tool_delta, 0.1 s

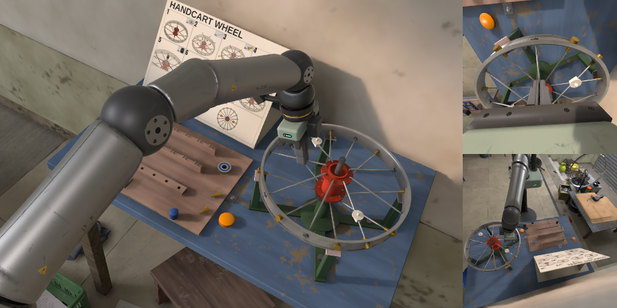R 223 754 666, 26 95 -14, 48 0 88, 1. Camera 916, 6 75 66, 100 -9 0

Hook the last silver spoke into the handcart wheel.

R500500502500502499499
